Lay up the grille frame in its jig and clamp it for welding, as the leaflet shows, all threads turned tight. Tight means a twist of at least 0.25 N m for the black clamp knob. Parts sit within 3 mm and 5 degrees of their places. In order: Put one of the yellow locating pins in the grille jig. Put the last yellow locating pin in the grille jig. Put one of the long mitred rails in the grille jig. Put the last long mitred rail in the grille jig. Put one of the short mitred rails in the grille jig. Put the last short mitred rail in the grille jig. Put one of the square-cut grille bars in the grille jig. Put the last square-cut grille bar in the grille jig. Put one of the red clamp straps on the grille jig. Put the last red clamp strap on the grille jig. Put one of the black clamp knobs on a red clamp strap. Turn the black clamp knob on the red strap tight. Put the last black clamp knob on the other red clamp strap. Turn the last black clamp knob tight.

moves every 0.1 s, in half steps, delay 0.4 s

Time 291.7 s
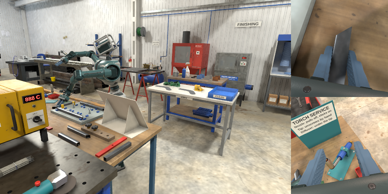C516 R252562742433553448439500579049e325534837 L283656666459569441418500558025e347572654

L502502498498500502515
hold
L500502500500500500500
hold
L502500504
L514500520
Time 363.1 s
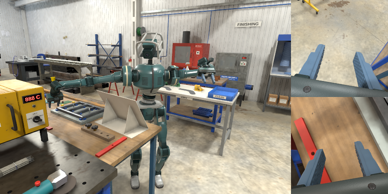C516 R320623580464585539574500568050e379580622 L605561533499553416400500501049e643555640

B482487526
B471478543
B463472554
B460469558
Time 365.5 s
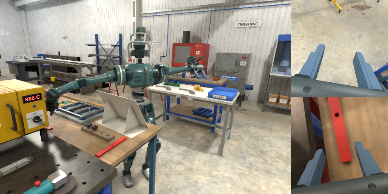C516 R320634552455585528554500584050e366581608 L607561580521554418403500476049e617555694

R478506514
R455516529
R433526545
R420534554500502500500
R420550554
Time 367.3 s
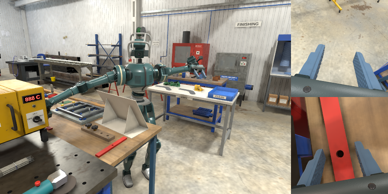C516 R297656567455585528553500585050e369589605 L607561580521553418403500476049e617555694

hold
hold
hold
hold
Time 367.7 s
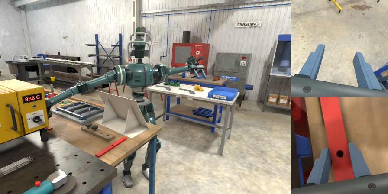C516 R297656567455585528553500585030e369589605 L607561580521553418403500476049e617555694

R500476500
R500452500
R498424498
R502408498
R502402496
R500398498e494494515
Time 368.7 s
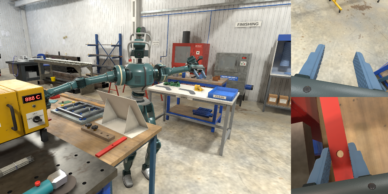C516 R297635567456585528553500585030e365580611 L607561580521553418403500476049e617555694

hold
R502496500
hold
hold
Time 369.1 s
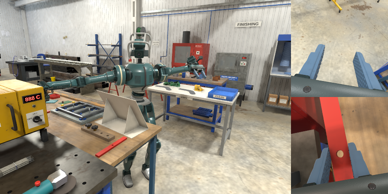C516 R297622567456585528553500584030e365580612 L607561580521553418403500476049e617555694

hold
hold
R502494498
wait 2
R502496500500500502500
hold
R502494500 B501501499
B506504491
B516511476
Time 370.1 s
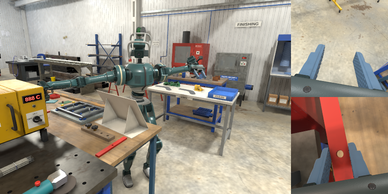C516 R297622567456585528553500585030e365579612 L607561580521554418403500476049e617555694

B527519459
R504494498 B536525447
B540527442
B539525444
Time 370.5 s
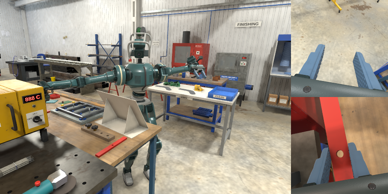C516 R297623568455585528554500584030e365580613 L607561578520553418403501477049e618555692

B533521452
B523515466
B510508483
hold
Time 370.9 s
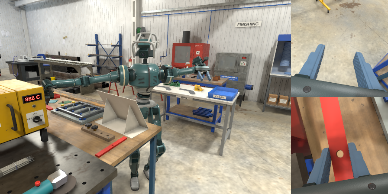C516 R299622587460585535566500575030e372580622 L607561552508553416400500491049e634555663

hold
hold
hold
hold
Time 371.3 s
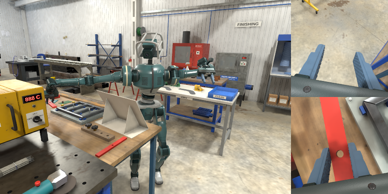C516 R302622601464585539574500568030e378580628 L604561532499554416400500502049e643555640

hold
hold
hold
B500501497
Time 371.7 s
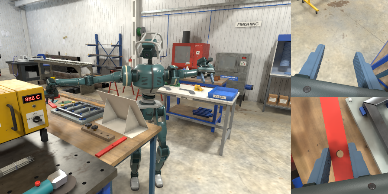C516 R301623601464585539573500568030e378580628 L604561534499554416400500502049e643555641

B500507486
B500515469
B501523454
B502527444
B502528441
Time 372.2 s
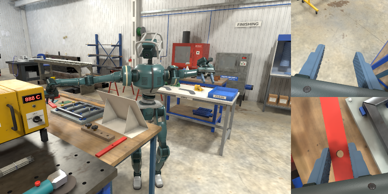C516 R301623602464585539574500568030e378580629 L604561533499554416400500502049e643555641

B501526445
B501522455
B500514471
hold
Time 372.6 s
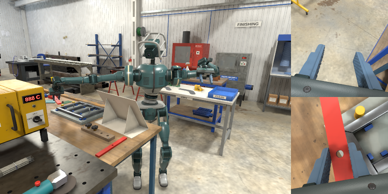C516 R305623629469585543581500558030e385580646 L596561524488553416401500514049e649555625

hold
hold
hold
hold
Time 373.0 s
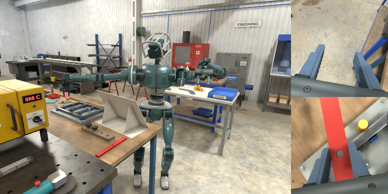C516 R313622659475585547589500546030e394580665 L588561514477554419404500528049e653555607

hold
hold
R513486491500486500500
R530476481500472500500
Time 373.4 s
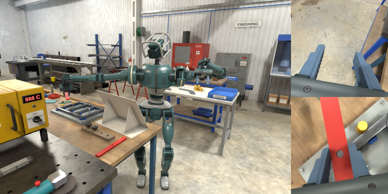C516 R312623658475585547589500546030e394580664 L587561514477554419404501528049e653555608

R547476473500456502500
R558482466502444502500
R565488461502436500500
R567492457500434500500e544540559
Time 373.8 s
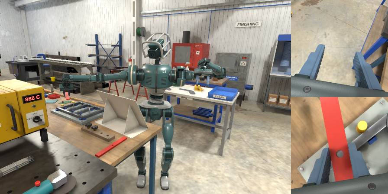C516 R313622657474585546587500550030e395581666 L587561514477554419404501528049e653555608

R569496455500434500500e545546547
R570496453500434500500
R571496454500434500500e543540533
R571496454500434500500e543542527
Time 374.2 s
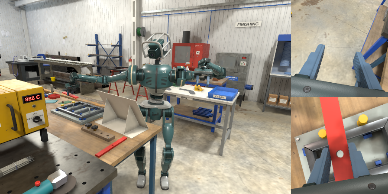C516 R325619650457584532560500580030e402589682 L587561514477554419404500528049e653555608

R571496454500434500500e542538523
R573496454500434500500e541542513
R575498454500434500500e539536512
R575500454500434502500
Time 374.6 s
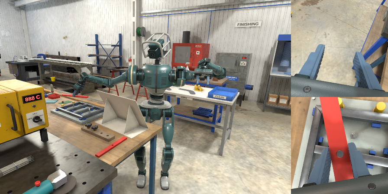C516 R339619641447585508515500599030e412598691 L587561514477554419404500528049e653555608

R577508454500434502500
R577520456500434500500e534536502
R569544459500440500500e541544496
R558562464500450500500
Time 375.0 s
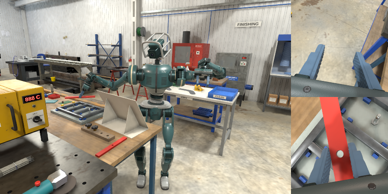C516 R355619631450585482466500594030e421607695 L587561514477553419404500528049e653555608

R536562480500470500500
R517548492500488500500
R506524499
R502504500
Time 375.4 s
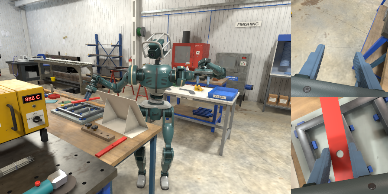C516 R371624622464585461426499567030e429613697 L587561514477554419404500528049e653555608

R502496500498500500500
hold
hold
hold
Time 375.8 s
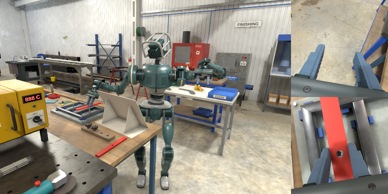C516 R376635619470585457417499556030e435616698 L587561514477554419404500528049e653555608

hold
R502496500500500500500
R502498496502500498500
R503500494
R502504496
R502506500
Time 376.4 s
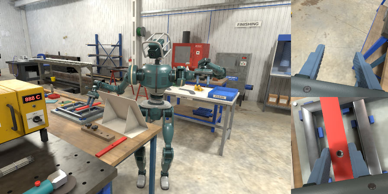C516 R376636619470585456417500556030e435616698 L587561514477554419404500528049e653555608

R502506502
R502504500
R502506500
R500506500500500500500
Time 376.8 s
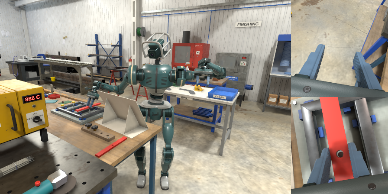C516 R376637618471586458417500556030e434616697 L587561514477554419404500528049e653555608

R500504500
R502502500
hold
hold
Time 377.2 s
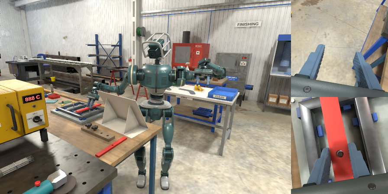C516 R376639618471586458417500556030e435617697 L587561514477554419404500528049e653555608

hold
R500498500
R502502500
R502506502
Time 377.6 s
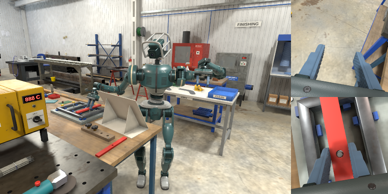C516 R376640618471586458417500556030e436617697 L587561514477554419404500528049e653555608

R502508502
R502506500
R502506500
R500506500
R500506502
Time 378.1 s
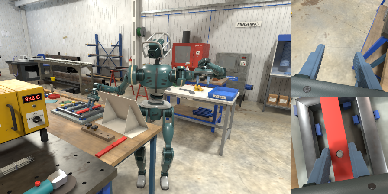C516 R376642618471586458417500556030e436617697 L587561514477554419404500528049e653555608

R502504500
hold
hold
hold
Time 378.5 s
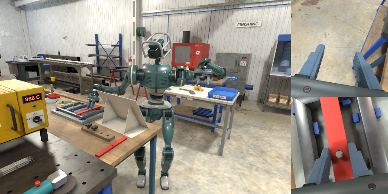C516 R376645618471586458417500556030e437618697 L587561514477554419404500528049e653555608

R500496500
hold
hold
hold
R502496500
hold
hold
hold
R500500500500500500512
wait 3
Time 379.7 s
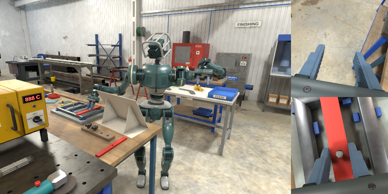C516 R376645618471586458417500556030e437618697 L587561514477553419404500528049e653555608

hold
hold
hold
hold
R500500502
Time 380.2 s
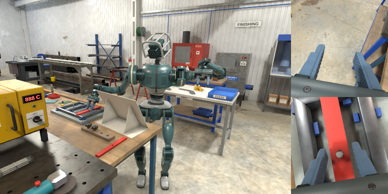C516 R376645618471586458417500556042e437618697 L587561514477553419404500528049e653555608

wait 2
R500496500
R500478500
R498454500
R489426495500502500500
R473408489500508500500
R445420474500518500500
R418444461500526500504
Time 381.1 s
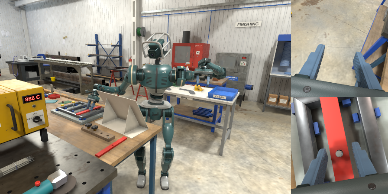C516 R376643618471586458417500556042e437618698 L587561514477553419404500528049e653555608

R403470447498534500500
R408490436498538500505
R435500416500540502500
R465504398500542502500
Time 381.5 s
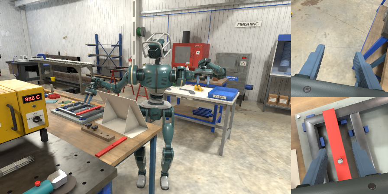C516 R370626615468586460421500562042e425612693 L587561514477553419404500528049e653555608

R492506388500542502500
R512506389498540502504
R525506402498532502500
R531506415500526500500e459402429
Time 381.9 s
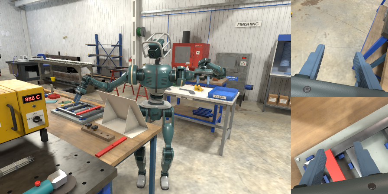C516 R352622601459586469441500581047e408605678 L587561514477553419404500528049e653555608

R530506429500522500500
R522506446498516500500
R516506468498510498500
R509504487500506498500
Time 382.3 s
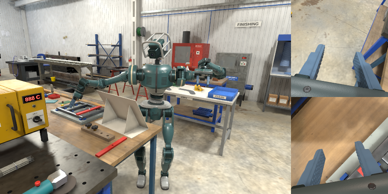C516 R353623578450585482466500594051e396591660 L587561514477554419404500528049e653555608

R504504496
hold
hold
B500499503
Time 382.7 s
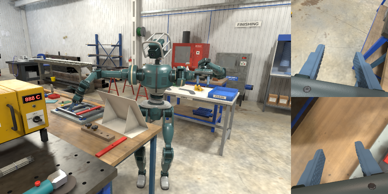C516 R357624567448585489479500598051e391564647 L587561514477553419404500528049e653555608

B499497510
B497495521
B496492533
B494489544
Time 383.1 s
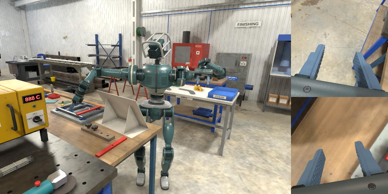C516 R358625566448585489480500598051e392561645 L587561514477553419404500528049e653555608

B493486553
B493484561
B493482568
B492480573
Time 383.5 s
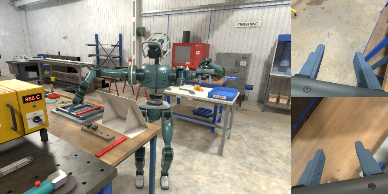C516 R363624555449585485472500596051e390561634 L595561521483553417402500520049e654555622

B491480576
B491480578
B491479578
B491479577
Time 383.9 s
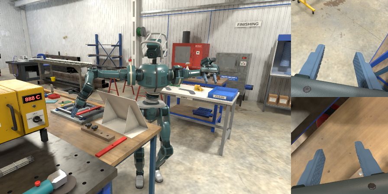C516 R375625533452585478457500590051e389561617 L610561537497553416400500504049e652555643

B492481574
B492482569
B493484562
B494486554
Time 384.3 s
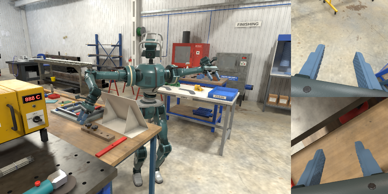C516 R399624505459585467437500578051e393561590 L627561563516553417402500481049e643555677

B495488545
B495491535
B497494524
B498497513
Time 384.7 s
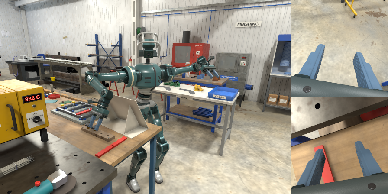C516 R426624485466585459422500563051e402561568 L636561590533553422408500461049e628555704

hold
hold
hold
hold
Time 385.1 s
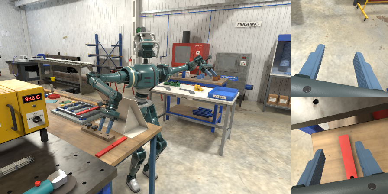C516 R441624477471585456416500554051e408561556 L638561605542553427413500451049e618555717

R498526500
R498552502
R496558502
R498548502
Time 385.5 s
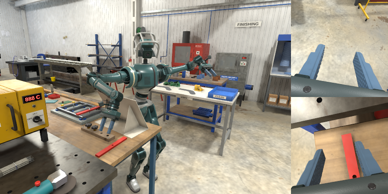C516 R442624477472585455415500553051e408561556 L639561606542553427413500450049e617555718

R500528502
hold
hold
hold
